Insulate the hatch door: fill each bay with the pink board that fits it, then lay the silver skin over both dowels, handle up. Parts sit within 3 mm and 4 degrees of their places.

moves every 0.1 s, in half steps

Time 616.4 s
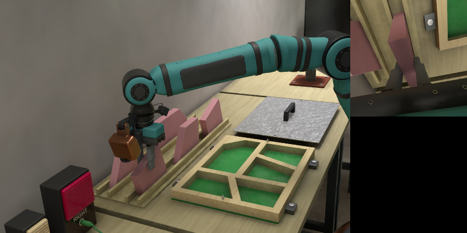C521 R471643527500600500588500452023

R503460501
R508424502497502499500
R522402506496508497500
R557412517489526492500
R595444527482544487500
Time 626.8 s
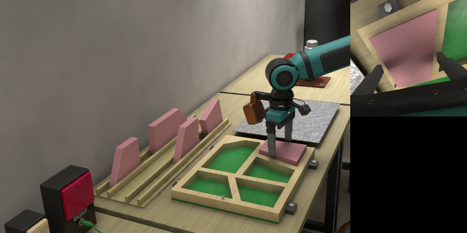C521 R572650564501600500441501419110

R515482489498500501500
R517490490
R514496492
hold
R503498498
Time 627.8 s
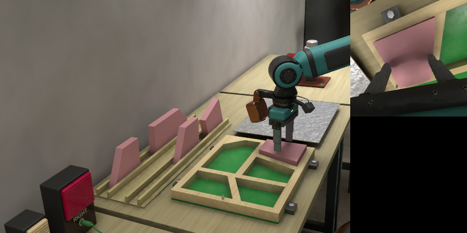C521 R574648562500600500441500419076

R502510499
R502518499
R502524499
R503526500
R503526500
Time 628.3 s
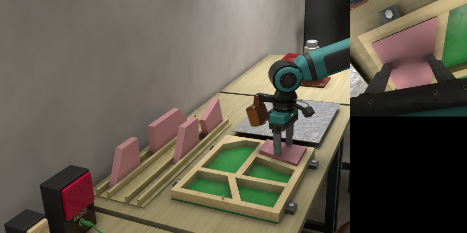C521 R574652562500600500441500419076

R503528500
R503526500
R503524500
R502520499
R502520499
hold
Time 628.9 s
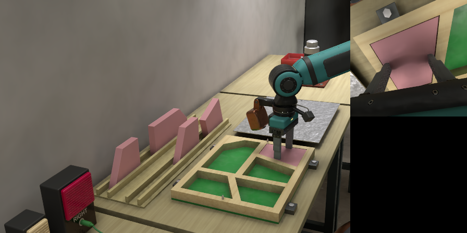C521 R574655562500600500441500419076

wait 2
R500488500500502500500
R492460503500506500495
R465432510500520500500
R434414519500538500495
R401416528500556500500
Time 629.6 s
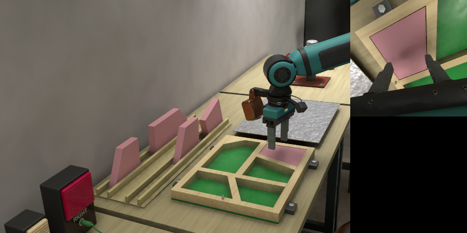C521 R568646564500600500432500426066

R378424533500568500494
R367430537500574500500
R363432540500576500494
R362434540500578500500
R361436539502578501496
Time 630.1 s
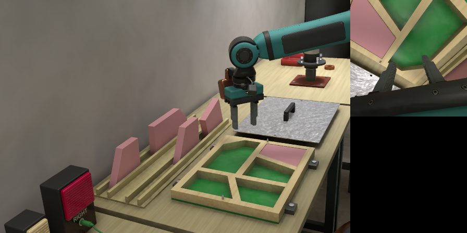C521 R542633571500600499405500467050

R360442540502578501500
R362448539501578502497
R361458538500578502500
R363466538500576502500
R373476536500572500500
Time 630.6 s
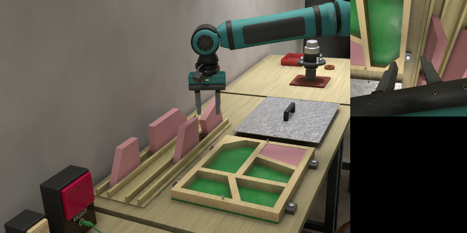C521 R515624578500600500402500519047

R388484534500564500500
R413492525500550500500
R439496519501536502500
R465498510
hold
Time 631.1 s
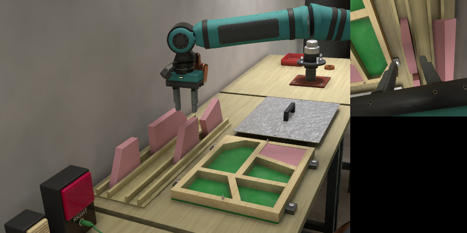C521 R500623583500600500411500546047

hold
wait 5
R504496503
hold
hold
R504514500
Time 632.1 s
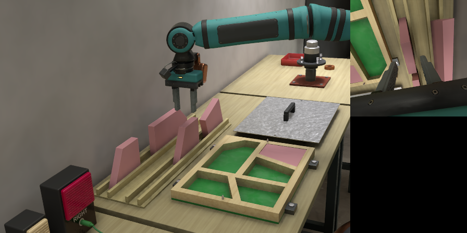C521 R500623583500600500411499546047

R504534500499502498500
R504566500
R503588501
R503588501
R503572501
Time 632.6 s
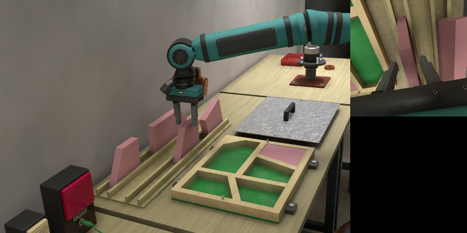C521 R500636583501600500412501547047

R504542500
hold
hold
hold
R502498499500500500473
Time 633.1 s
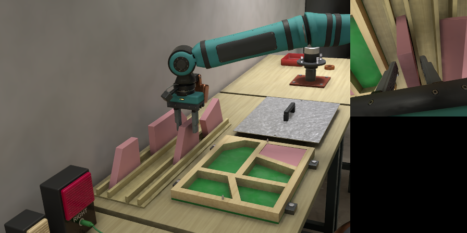C521 R501640583500600500412500547043

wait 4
R501498502500500500495
hold
hold
hold
R503482501
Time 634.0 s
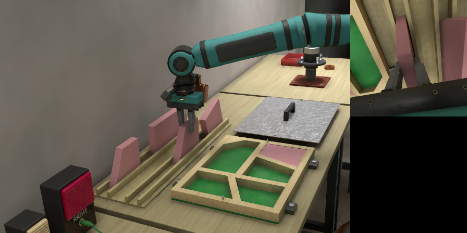C521 R500640583501600500412501547023

R503462501
R504426498499498503500
R504404491501492506500
R504414473501476515500
R505444453502460526500
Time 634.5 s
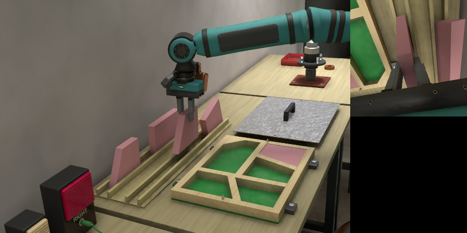C521 R501629582498600500410498544023

R502478437503446534500
R504498427504440540500
R502508425503438541500
R504512423502436543500
R504512422503436542500
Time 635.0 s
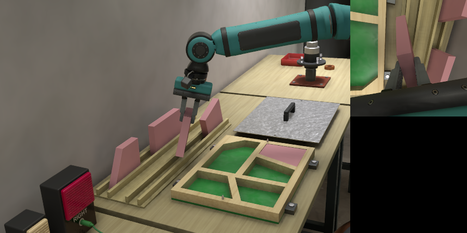C521 R501627568475597497403475507023

R504512421501438542500
R505510420499438542500
R506510418494438540500
R510510416489436539500
R509510415485436537500
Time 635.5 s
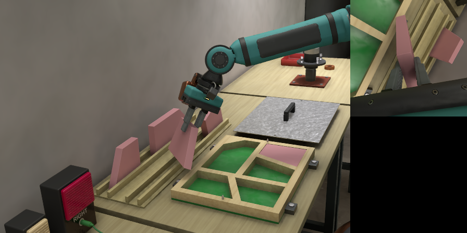C521 R501630553455587481419451469023

R511508414481436538500
R512508415478438536500
R514508413474438531500
R517508414470438528500
R517508418470438527500
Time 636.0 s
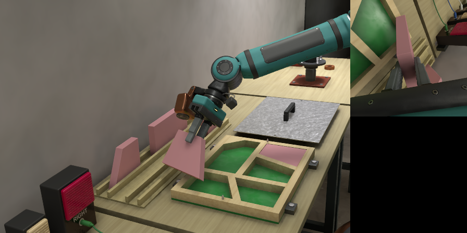C521 R503632536451572450449430449023

R515512425470444524500
R513526444476456518500
R509538464484472512500
R506534482
hold
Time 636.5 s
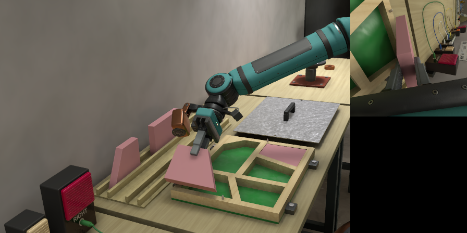C521 R505637525461558428472418449023

hold
R504500500500498500500
R503498501
hold
hold
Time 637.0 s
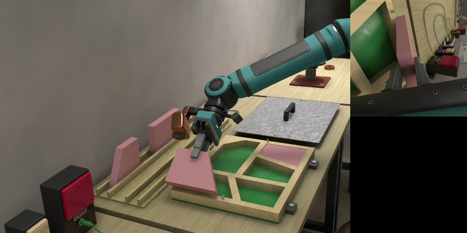C521 R505639525462557428473418449023

R501504502
R501512502
R501514502
R503510501500502500540
R503502501500502500540
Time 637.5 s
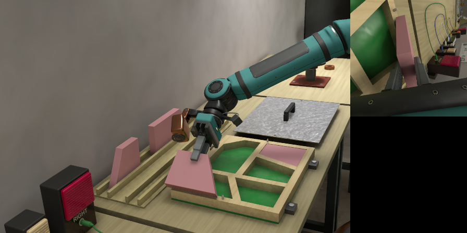C521 R505641525462557428473418449032

R503498501500500500540
R503496501500500500540
R503498501500500500538
hold
hold
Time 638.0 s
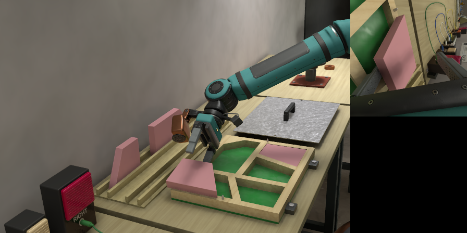C521 R505641525461557428473418450110

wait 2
R504500507
R507504512
R509506516502500499500
R510508515507500496500
R508510510519498492500
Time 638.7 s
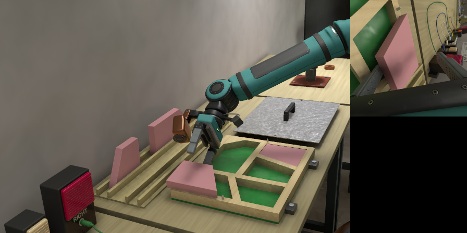C521 R506642527462558428472419449110

R505510504529498486500
R501508497538498482500
R499508494544500477500
R497506490546500476500
R497508490548502475500
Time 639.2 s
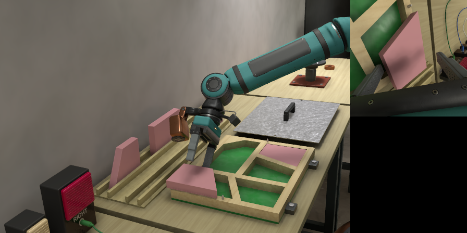C521 R506644527471577444464437432110

R494510489548500475500
R494510489549500477500
R495510487549500476500
R495510487548500475500
R494510485546500476500
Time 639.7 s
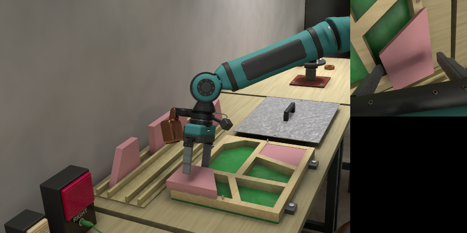C521 R505647524485595472456468416110

R494512485546500476500
R496514488541500478500
R498514492535500481500
R499516498523500488500
R502516499
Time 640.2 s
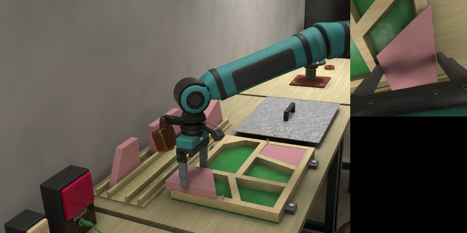C521 R504650522499600498453497412110

hold
hold
R503500501
R503498501500500500492
hold
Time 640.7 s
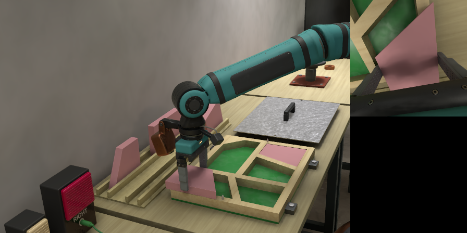C521 R504652522500600499453500412108

hold
hold
R503498501500500500492
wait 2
R503484501
R507470501
R532468501
R560478502
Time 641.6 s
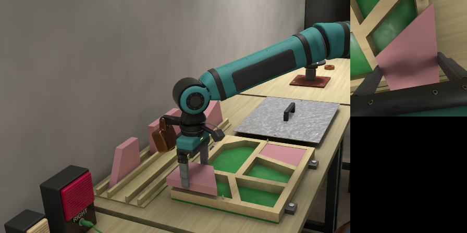C521 R506649522500600500453500412107

R569498502
R557516501
R535524502
R516526501
R507522501
